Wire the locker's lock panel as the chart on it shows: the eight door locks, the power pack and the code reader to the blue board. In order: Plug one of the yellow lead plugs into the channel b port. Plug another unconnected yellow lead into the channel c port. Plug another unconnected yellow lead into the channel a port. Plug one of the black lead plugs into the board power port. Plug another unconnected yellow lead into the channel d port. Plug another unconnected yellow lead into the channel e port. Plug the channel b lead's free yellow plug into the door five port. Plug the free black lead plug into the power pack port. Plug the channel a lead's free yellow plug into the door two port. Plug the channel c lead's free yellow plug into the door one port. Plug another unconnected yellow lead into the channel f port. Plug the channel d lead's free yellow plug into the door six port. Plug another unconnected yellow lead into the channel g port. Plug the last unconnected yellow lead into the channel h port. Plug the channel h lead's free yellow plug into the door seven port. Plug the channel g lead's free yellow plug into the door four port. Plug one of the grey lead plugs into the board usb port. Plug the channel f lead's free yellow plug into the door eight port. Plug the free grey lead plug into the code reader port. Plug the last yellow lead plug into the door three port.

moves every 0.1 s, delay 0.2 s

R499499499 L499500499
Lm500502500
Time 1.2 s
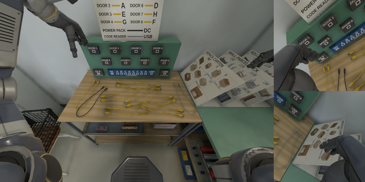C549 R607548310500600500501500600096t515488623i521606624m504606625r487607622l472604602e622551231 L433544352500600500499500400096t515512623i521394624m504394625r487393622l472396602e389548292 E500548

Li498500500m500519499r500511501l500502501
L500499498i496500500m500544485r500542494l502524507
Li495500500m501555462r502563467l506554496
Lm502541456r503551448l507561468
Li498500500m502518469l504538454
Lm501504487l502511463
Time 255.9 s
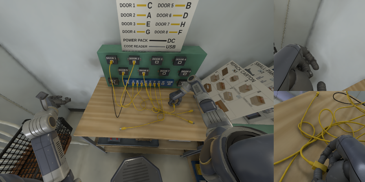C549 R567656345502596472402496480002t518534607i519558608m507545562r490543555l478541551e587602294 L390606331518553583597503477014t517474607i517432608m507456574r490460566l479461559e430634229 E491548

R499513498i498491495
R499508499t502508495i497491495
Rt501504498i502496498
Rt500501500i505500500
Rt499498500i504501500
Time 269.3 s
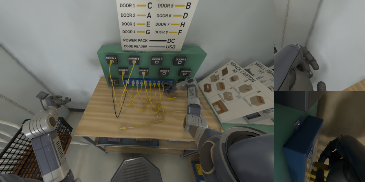C549 R552642393414503551504600501002t514535606i518558609m507545563r490543556l478542551e568615292 L389606332518553583597503477014t517474607i517432608m507456574r490460566l479461559e430634229 E491548

hold
R500498500t504512494i502487492
R500498499t500501500i500498500
R500497500t499498500i498501500
Rt498497500i495503500
Rt500496501i499504500
Rt500493500i498508499m500499502r500499502l500499501
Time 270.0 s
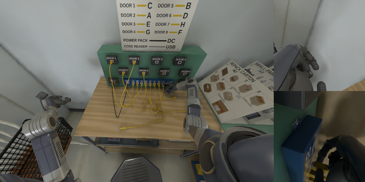C549 R552642393414503551504600501005t514533606i519560609m507545563r490543556l478542551e568615292 L389606331518553583597503477014t517474607i517432608m507456574r490460566l479461559e430634229 E491548

Rt502496500i499507499m500498506r500498504l500499504
Ri499504499m500498507r500497505l501498506
Rt502500500m500499507r500499506
R500499498t502500500m500500505l501500502
Ri500499500m500500504r500501503l500500502
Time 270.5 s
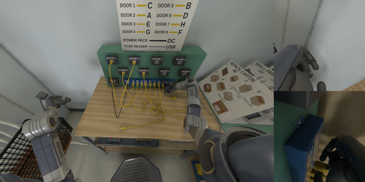C549 R552641393414503551504600501012t516528606i517567608m507543570r490540561l478539556e568615292 L390606331518553583597503477014t517474607i517432608m507456574r490460566l479461559e430634229 E491548

Rm499500503r500500502
Rm499501502r500500502l500499502
Rm499501502l501500502
R499500497500500501500m500501502r500499501
R498500494r500499501
R497500491500500502500
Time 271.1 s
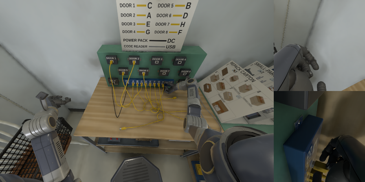C549 R552642392414503551504600501012t517527606i517566608m506544575r490540566l479539559e568616292 L389606331518553583597503477014t517474607i517432608m507456574r490460566l479461559e430634229 E491548

R497500487499499503500m500500499
R497500487
R498500490500500502500
R499500493t500505500i500495500
R499500496
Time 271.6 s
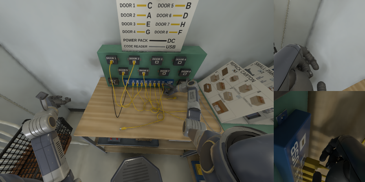C549 R550642387414500551500600500012t517528606i517566608m506544574r490540566l479539560e567619287 L390606331518553583597503477014t517474607i517432608m507456574r490460566l479461559e430634229 E491548

Ri501495500
R500499499t500502500i501494500
Ri501494500
Rt500502500i500494500
Rt500503500i500494500
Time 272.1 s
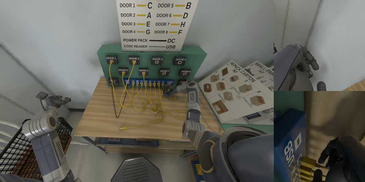C549 R550642387414499550499600500002t517533607i519557608m506544574r490540566l479539560e567620287 L390606331518553583597503477014t517474607i517432608m507456574r490460566l479461559e430634229 E491548

Rt500503500i501494499
Rt500503500i501497499
Rt500499500
Rt501508495i502491494m500500499r500500498l500500499
Rt502516490i503483488m500500497r500500497l500500497
R499499500t503521486i503479484
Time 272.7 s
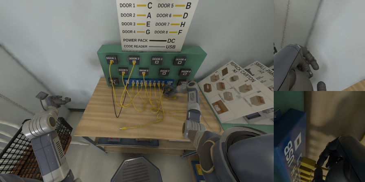C549 R550642387414500550499600500000t518535606i521553608m506544574r490540566l479539559e567620287 L390606331518553583597503477014t517474607i517432608m507456574r490460566l479461559e430634229 E491548

R500498501500500500500m500500497r500500497l501500497
Rt503520487m500500497r500500497l501501498
Rm500500497l501501498
Rm500500497r500500497l500500498
Rm500500497l500500498
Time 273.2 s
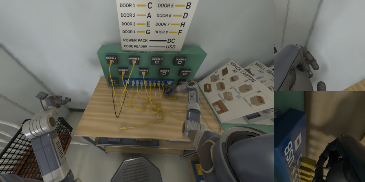C549 R550642387414500550499600500000t518537605i519552607m506544569r490540561l479540555e567620287 L390606331518552583597503477014t517474607i517432608m507456574r490460566l479461559e430634229 E491548

R501498501
R501497503t503520487m500500497r500501498l500501498
R501497506
R501497508
R502497510m500501498r499501499l500501499
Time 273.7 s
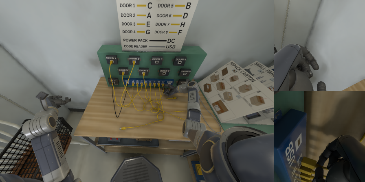C549 R551642387414500550499600499000t517537605i519552607m506544565r490540558l479541553e567619288 L390606332518552583597503477014t517474607i517432608m507456574r490460566l479461559e430634229 E491548

R502496511
R501496508
R502495508r500501499l500500499
R502496509
hold
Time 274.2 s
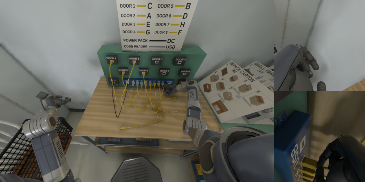C548 R551642390413500550499600498000t516538605i519552607m506545563r490541557l478542551e568618291 L390606332518552583597503477014t517474607i517432608m507456574r490460566l479461559e430634230 E491548

R501497507
R501497504e504499500
hold
R501497504
hold
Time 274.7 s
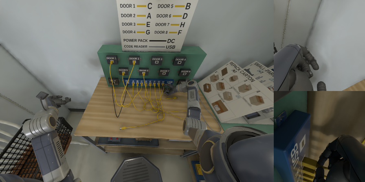C549 R551642389414500550499600499000t516538605i519552607m506545563r490542556l478542551e568618290 L389606332518552583597503477014t517474607i517432608m507456574r490460566l479461559e430634230 E491548

hold
R501497503t504517490i504482487m500500501r500501500l500500501
R501497501t503508496i502493494m500498503r500500503l500500503
Rt501497502i499507499m500500506r500498508l501498506
Rt501492502i499511500m500499506r500499506l501498507
Rt501491502i498511500m500500505r500499503
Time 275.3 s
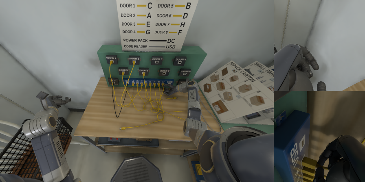C549 R551642389414500551499600500000t517537605i519556607m506544567r490541561l478540555e568618289 L390606332518553583597503477014t517474607i517432608m507456574r490460566l479461559e430634229 E491548

Ri499509501m500500502r500500502l501499503
R500501499t500498500i499505501m500500502r500500502l500500501
R502500494i500500501m500500504r500500502l500500501 L495499496498499499500
R505499488500500499500t500501500r500500502 L489499491496499498500
R507496482502499495500i500498500 L481498484494498497500
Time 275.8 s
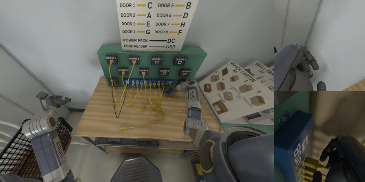C549 R552642388414500550500600500010t517529606i517566608m506543573r490541565l478539559e568618288 L388606330518554582598501478014t517474607i517432608m507456574r490460566l479461559e428634229 E491548

R506492476503498490500t500497500i500502500 L472498479491497496500
R499486471506497482500 L465497475488496495500
R491480469509496473500 L461497473486495495500
R481474469511495465500 L464497474487495495500e459482500
R474471470512494460500 L470498478489496495500
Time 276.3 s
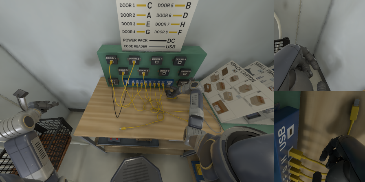C549 R551636373416525548534593511014t517527606i517567608m506543574r490541566l478539560e566626277 L371606318517568571599490486014t517474607i517432608m507456574r490460566l479461559e412629231 E491548

R470470470513493457500 L478499484492498497500
R469470470513493456500 L486499490494499498500
R471472473513494459500e494503496 L493499495
R475476476511495465500e497501499 L499499498
R482482482508496475500
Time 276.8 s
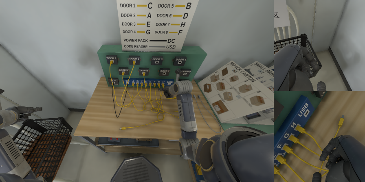C549 R537622358449569551586537534014t517527606i517567608m506543574r490541566l478539560e561630269 L362606312519575563598483491014t517474607i517432608m507456574r490460566l479461559e401623231 E491548

R488489488505497484500
R494495494503498492500
hold
R500500499500500500500
hold
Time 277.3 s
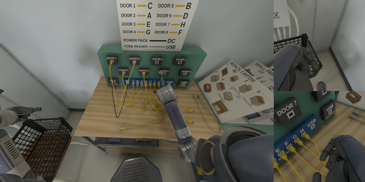C549 R533618354463575555591516539014t517527606i517567608m506543574r490541566l478539560e559630269 L362606312518575563598484491014t517474607i517432608m507456574r490460566l479461559e401623231 E491548

hold
hold
R501500500 L501498499
R502501500
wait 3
B500497498
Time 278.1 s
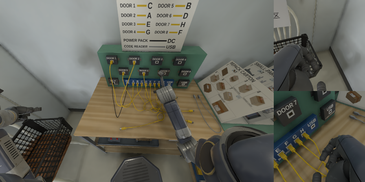C549 R533618354463575555591516539014t517527606i517567608m506543574r490541566l478539560e559630269 L362606312518575563598484491014t517474607i517432608m507456574r490460566l479461559e401623231 E491548

B500489492
B499476483
B499463474
B498452466
B498444461
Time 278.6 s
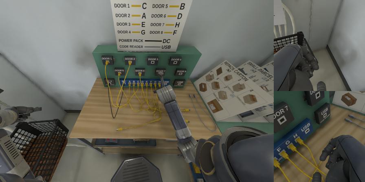C549 R535618354464575555591516539014t517527606i517567608m506543574r490541566l478539560e562630269 L364606312519575563598483491014t517474607i517432608m507456574r490460566l479461559e403623231 E491548

B498440458
B497440457
B497443458
B498448462
B498456469
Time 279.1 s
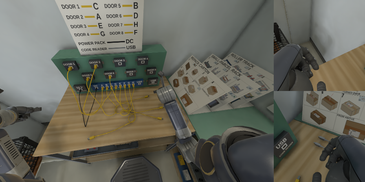C549 R533618354463575555591516539014t517527606i517567608m506543574r490541566l478539560e559630269 L362606312518575563598484491014t517474607i517432608m507456574r490460566l479461559e400623230 E491548

B498467476
B499479485
hold
hold
hold
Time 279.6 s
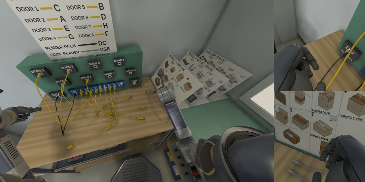C549 R532618354463575555590517539014t517527606i517567608m506543574r490541566l478539560e558630269 L361605312518575563598484491014t517474607i517432608m507456574r490460566l479461559e400623231 E491548

hold
hold
R504500499
hold
hold
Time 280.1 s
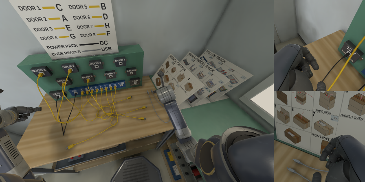C549 R533618354463575555591516539014t517527606i517567608m506543574r490541566l478539560e559630269 L362606312518575563598484491014t517474607i517432608m507456574r490460566l479461559e401623231 E491548

L501499499i500501500
L507496500500502500500t501498499i501502499
L516492502500503501500t501494498i501506498m500500498r500500498l500499499
L528487504500506502500t500498499i500502499m499500500r499500500l500499500
L539482506500509503500t501495498i501505498m500500498r500500498l500500498
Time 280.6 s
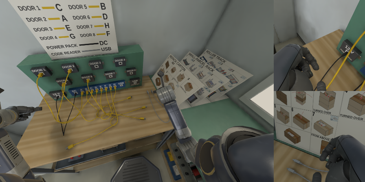C549 R533618354463575555591516539014t517527606i517567608m506543574r490541566l478539560e560630269 L367604313520575563598484488009t517470605i518436607m507456573r490460565l479461559e401623231 E491548

L548480509500511504500t500502501i500498501m500500502r500500501l500500501e490493511
L555481511500512504500e488491515
L557488514500513504500e493493518
L557498517499515504500e500497518
L556508520499515504500e507503515
